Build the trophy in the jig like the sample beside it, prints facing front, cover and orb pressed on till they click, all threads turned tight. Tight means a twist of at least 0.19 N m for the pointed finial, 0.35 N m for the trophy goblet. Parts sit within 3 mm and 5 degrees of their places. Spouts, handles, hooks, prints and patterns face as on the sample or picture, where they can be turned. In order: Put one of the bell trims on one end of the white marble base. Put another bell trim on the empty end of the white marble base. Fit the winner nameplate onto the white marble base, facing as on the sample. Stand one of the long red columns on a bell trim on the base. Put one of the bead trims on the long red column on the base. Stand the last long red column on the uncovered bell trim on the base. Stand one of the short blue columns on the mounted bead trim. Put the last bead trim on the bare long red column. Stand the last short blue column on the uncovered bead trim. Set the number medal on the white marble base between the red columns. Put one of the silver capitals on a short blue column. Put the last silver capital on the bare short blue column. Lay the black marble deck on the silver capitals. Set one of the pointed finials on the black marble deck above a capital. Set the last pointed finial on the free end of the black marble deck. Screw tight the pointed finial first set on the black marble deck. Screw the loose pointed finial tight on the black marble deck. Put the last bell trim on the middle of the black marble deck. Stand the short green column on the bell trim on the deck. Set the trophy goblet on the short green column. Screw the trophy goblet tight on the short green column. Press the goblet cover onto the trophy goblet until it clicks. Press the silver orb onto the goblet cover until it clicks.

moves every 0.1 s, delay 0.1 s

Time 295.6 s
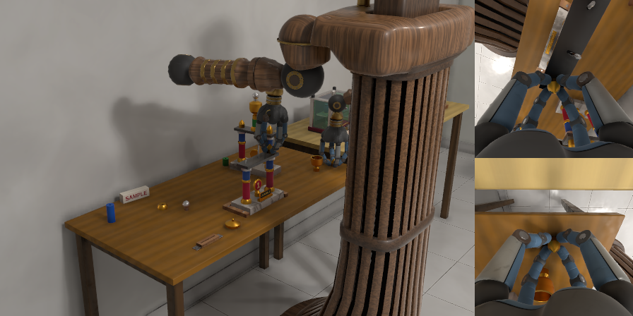C521 R609745876500600500508500400024t500479679i521500679m500522679r478500679e695621848 L530696790494600493408492461022t500521679i521501678m500480678r479500678e454605732

L500498499496547497500t500490495i491501495r508499496
L500498499497546497500e502494503
L500498498497546497500
L500498498497547497500i489501494r507500497e502491504
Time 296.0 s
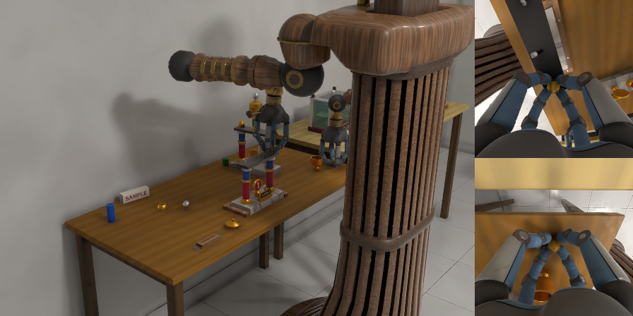C521 R609744876500600500508500400024t500479679i521500679m500522679r478500679e695621848 L530696790494600493405496531022t500520679i522501679m501479678r480500677e455601733

L500498498497547497500
L500497499497547497500e501493502
L500498499497547497500
L500498498497547497500e503493504
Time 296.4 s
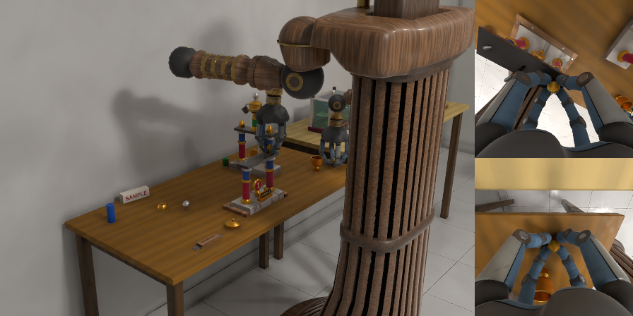C521 R609745876500600500508500400024t500479679i521499679m500522679r478500679e695622848 L530696790494600493450503586022t500520679i522501679m501478678r480499677e455598733

L500498498497547497500
L500498498497546497500e502493503
L500498498497545497500t500493497i492500496m500508497r506501498
L500498498498539497500t500497499i497500499m500503499r502500499
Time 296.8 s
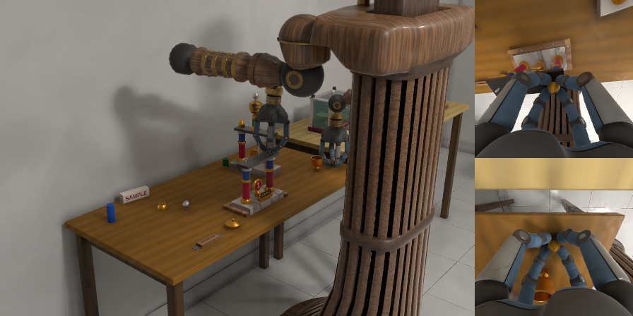C521 R609745876500600500508500400024t500479679i521499679m500522679r478500679e695621848 L530696790494600493519508598022t500520679i521501678m500478679r479499678e456596734

L500498498498528498500t500501500i501500500m500499500r500500499
L500499499500502500500t500501500i501500500r499500500e501498502
L500499499502475502500t500502499i502500499m500498499r499500499e501500501
L500499498503460503500t500502500i503500500m500498500r498500500
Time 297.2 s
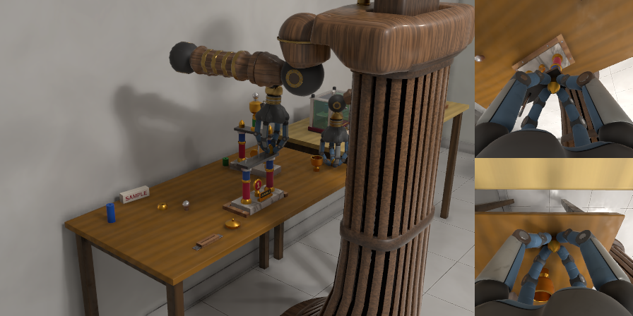C521 R609745876500600500508500400024t500479679i521499679m500522679r478500679e695621848 L530695790494600493539509592025t500522679i523501679m500476679r477499678e456595734

L500499498503454504500t500504500i504500500m500496500r496500500e501507501
L500499499503452504500t500504500m500497500r497500500
Ri495501497 L500500499503452503500t500504500r499500500e501505501
L500499499503453503500
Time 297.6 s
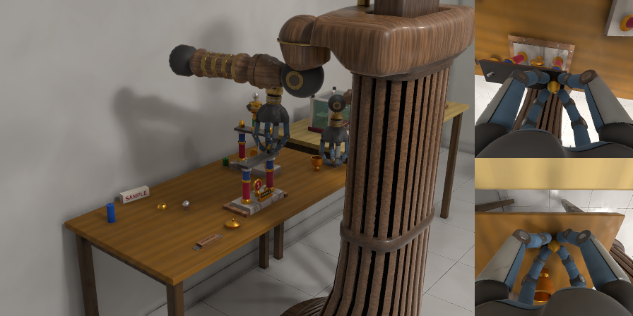C521 R609745876500600500508500400024t500479679i521500679m500522679r478500679e695621848 L530695790494600493479506598032t500525679i526501679m500474679r474499678e455597734

L500499498503453503500t500501500r499500501
L500500498503452504500e500508500
L500500499503452504500e502505502
L501499499503453503500r499501500
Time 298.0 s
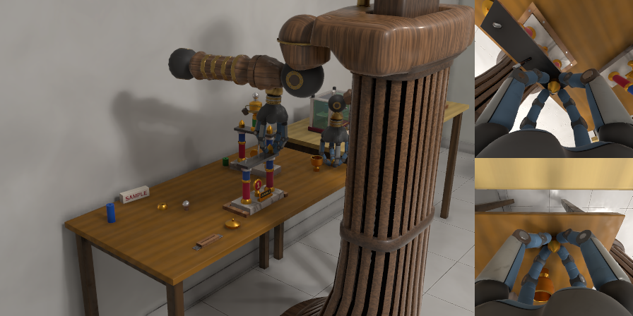C521 R609745876500600500508500400024t500479679i521500679m500522679r478500679e695621848 L530695790494600493414498551035t500527679i527501679m500473679r474499679e455600733

L500499499503453503500e500505500
L500500498503453504500
L501499498503453504500
L500499499503452503500e500507499
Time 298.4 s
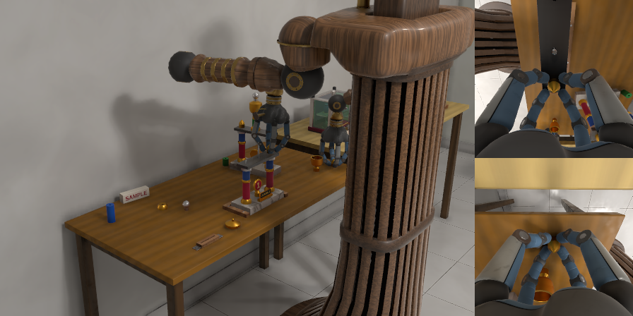C521 R609745876500600500508500400023t500479679i521500679m500522679r478500679e695622848 L531695790493600493402492482035t500527679i527501679m500473679r473500679e455602733

L500500499503452503500
L500499499503453503500
L500499498503453503500e501510499
L500500498503452504500
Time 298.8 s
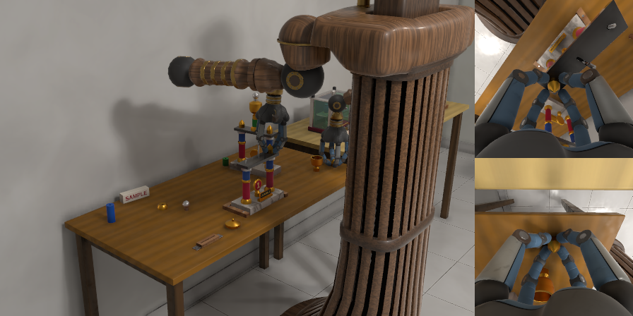C521 R609745876500600500508500400023t500479679i521500679m500522679r478500679e695622848 L530695790494600493440491421035t500527679i527501679m500473679r473500679e454606732

L501500499503452504500e501509500
L501499499503453503500
L500499499503453503500e501510499
L500500498503452504500
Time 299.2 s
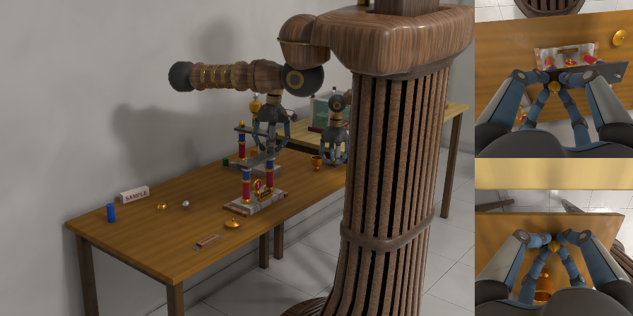C521 R609745876500600500508500400023t500479679i521500679m500522679r478500679e695621848 L531695790494600492509493401035t500527679i527501679m500473679r473500679e454610731

L499499498503452504500e501509499
L500499498504453504500
L500499499504453504500e500510498
L500500499503453503500
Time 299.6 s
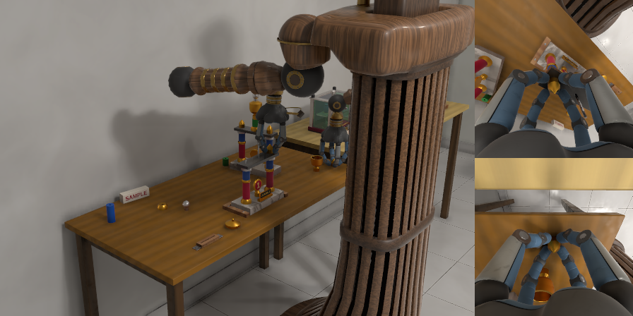C521 R609745876500600500508500400023t500479679i521500679m500522679r478500679e695621848 L531695790494600493573500432035t500527679i527501679m500473679r473500679e455614730

L500500499503453503500e502514498
L500500498503454503500t500494500i495499500m500505500r505500500
L500499498503458503500e502510499
L501499498502469503500t500494500
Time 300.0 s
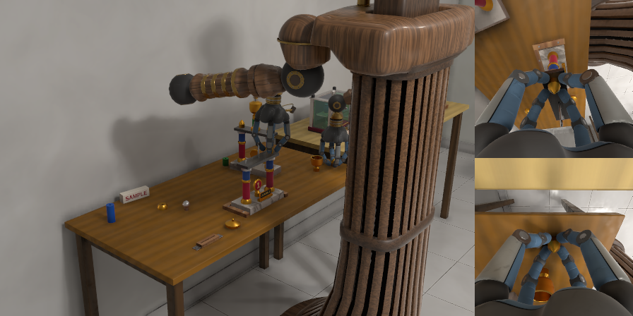C521 R609745876500600500508500400023t500479679i521500679m500522679r478500679e695621848 L530695790494600492600505496030t500525679i525500679m500475679r474500679e455620728

L501499499501486502500t500496500i495500500m500505500r505500500
Lt500499499i495500500m500505500r505500500
Lt500498499i499500500m500501500r501500500
Lt500495497i495500497m500505497r505500497
L500500498500509499500t500491496i491500494m500509494r509500494
